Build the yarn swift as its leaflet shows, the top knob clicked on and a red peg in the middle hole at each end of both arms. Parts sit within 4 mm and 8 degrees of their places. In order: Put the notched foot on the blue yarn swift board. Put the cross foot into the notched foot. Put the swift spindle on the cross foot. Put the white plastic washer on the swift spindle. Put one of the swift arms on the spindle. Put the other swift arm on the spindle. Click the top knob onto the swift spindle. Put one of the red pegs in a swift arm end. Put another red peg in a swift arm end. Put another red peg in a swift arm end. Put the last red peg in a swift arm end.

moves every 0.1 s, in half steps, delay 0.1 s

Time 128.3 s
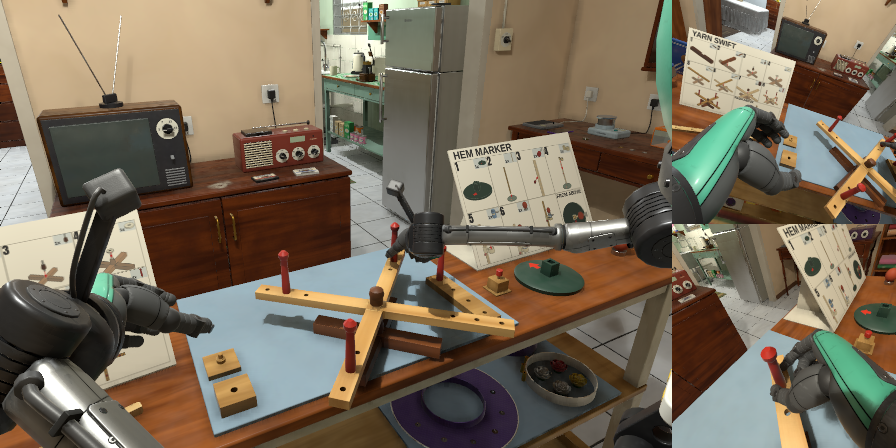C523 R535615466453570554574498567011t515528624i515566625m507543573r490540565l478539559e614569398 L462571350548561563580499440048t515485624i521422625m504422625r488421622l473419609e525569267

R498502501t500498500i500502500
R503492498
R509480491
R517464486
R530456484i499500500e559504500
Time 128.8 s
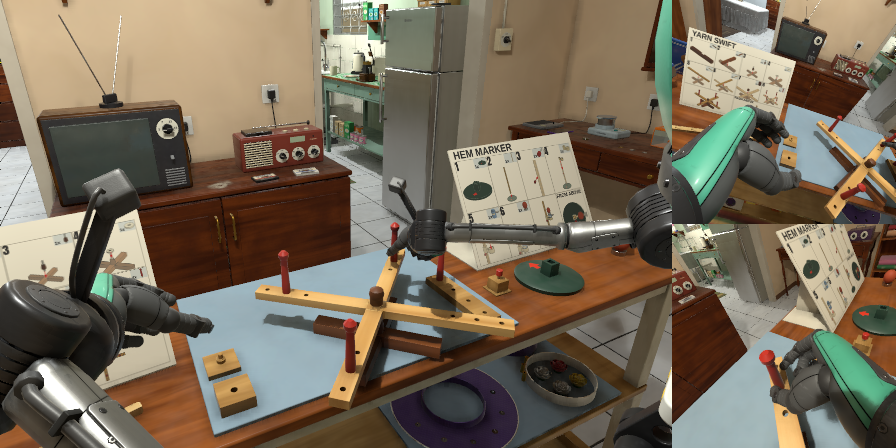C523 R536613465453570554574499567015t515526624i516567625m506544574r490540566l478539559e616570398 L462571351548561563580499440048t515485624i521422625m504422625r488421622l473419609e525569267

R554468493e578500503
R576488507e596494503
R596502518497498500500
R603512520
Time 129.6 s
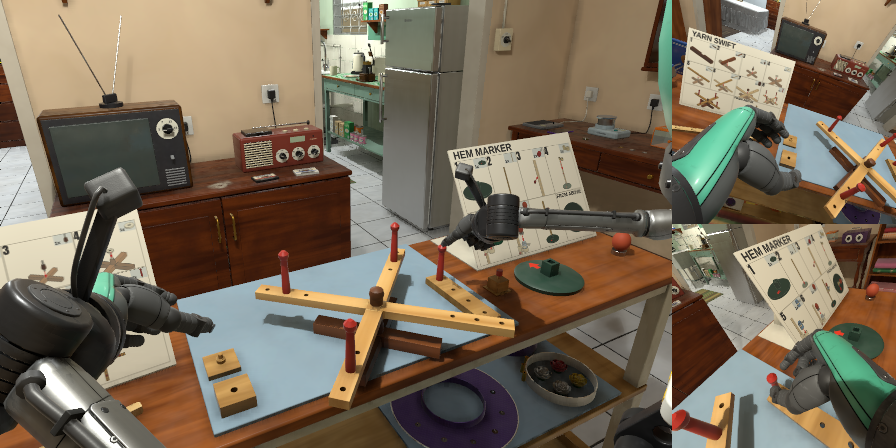C523 R565609467452571552573499568015t515526624i515568625m506544574r490540566l478539559e646566398 L463571350548561563580499440048t515485624i521422625m504422625r488421622l473419609e525570267

R490564510
R488542511
R493524507
hold
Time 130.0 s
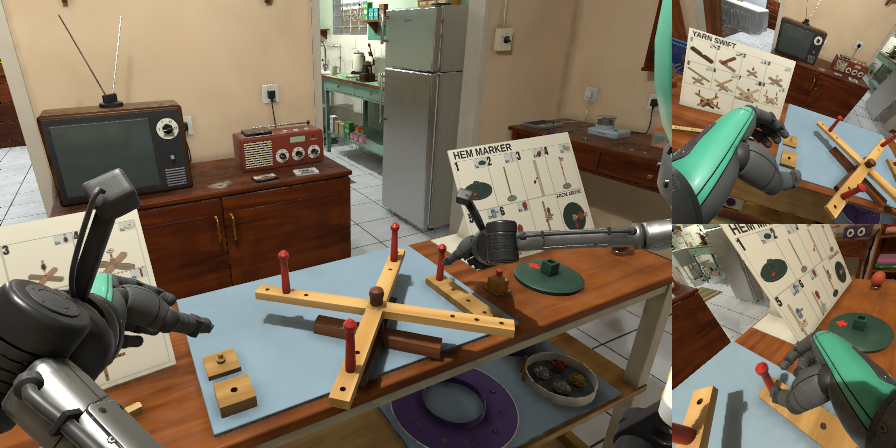C523 R566621469452570552573499568015t515526624i515568625m506544574r490540566l478539559e643567397 L462571351548561563580499440048t515485624i521422625m504422625r488421622l473419609e525570267

hold
hold
R495512506
R491520511
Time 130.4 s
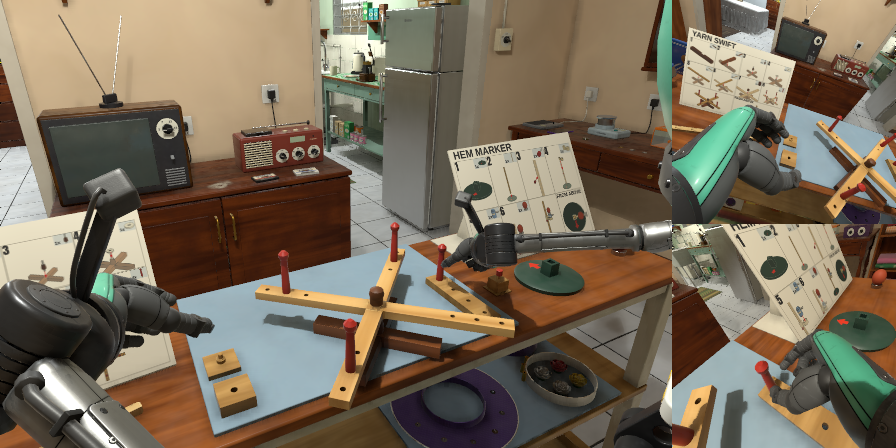C523 R566622469452570552573499568015t515526624i515568625m506544574r490540566l478539559e642567397 L462571350548561563580499440048t515485624i521422625m504422625r488421622l473419609e525570267

R484530516
R484536519502502499500t500502500i500498500
R484534516
R488528511t501507499i501494499m500500498r500500498l501500498
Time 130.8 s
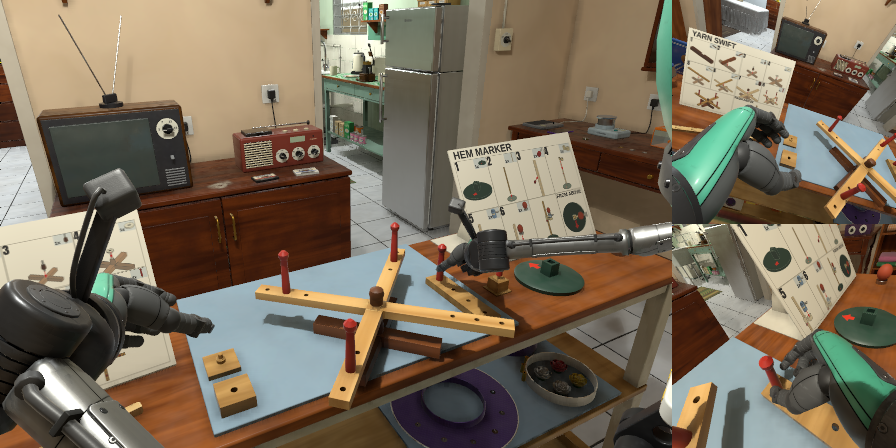C523 R564627472452570553573499568014t515527624i515567625m506544574r490540566l478539559e637568397 L462571350548561563580499440048t515485624i521422625m504422625r488421622l473419609e525570267

Rt500499500i500499500m500499500r500499500l501500500
Rt500503499i500496499m500500499r500500499
R498504501t499498501i499501501m500500501r500500501
Rt500502500i500498500
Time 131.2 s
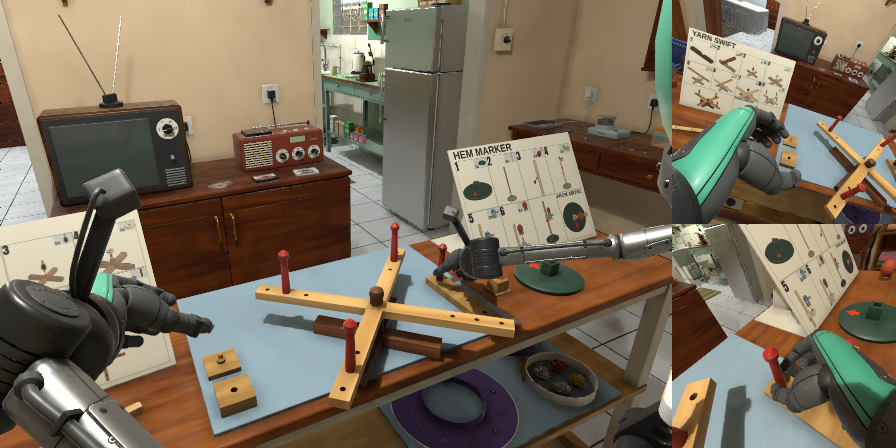C523 R562630473453570553574498568010t515529624i516564625m506543574r490540566l479539559e635569397 L462571351548561563580499440048t515485624i521422625m504422625r488421622l473419609e525570267

Rt500499501i500500501
Rt500504500i500495500
Rt500504500
Rt500505500i501494500
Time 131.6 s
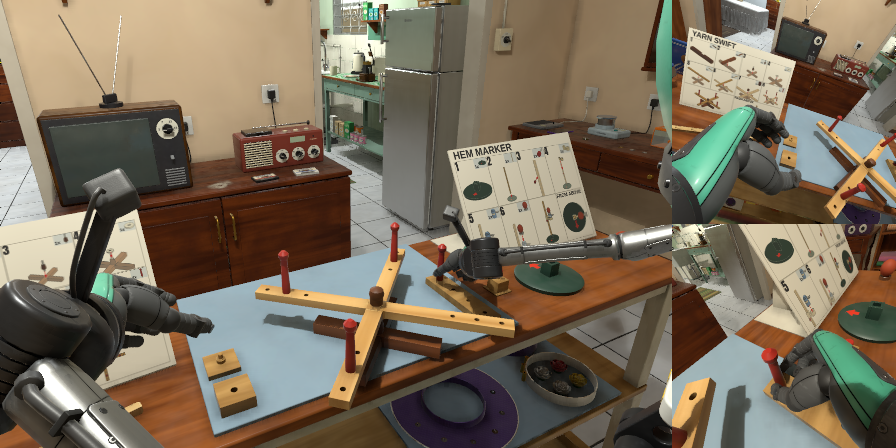C523 R562630473453570553574498568008t515530624i515563626m506544574r490540566l479539559e634569397 L462571350548561563580499440048t515485624i521422625m504422625r488421622l473419609e525570267

Rt500504500i501494500
Rt500503499i501496499
Rt501507498i501492497m500500498r500500498l500500498
Rt501512496i501489495m500500497r500500497
